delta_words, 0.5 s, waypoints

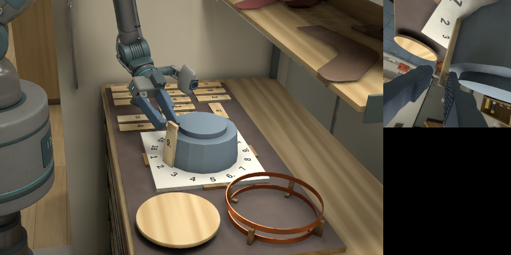R -22 566 1106, 47 49 -73, 80 11 59, 24. Base. Camera 701, 2 46 89, 100 -5 0

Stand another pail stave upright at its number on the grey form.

R right 3 down 4 near 10 tipaway 0 B500500500
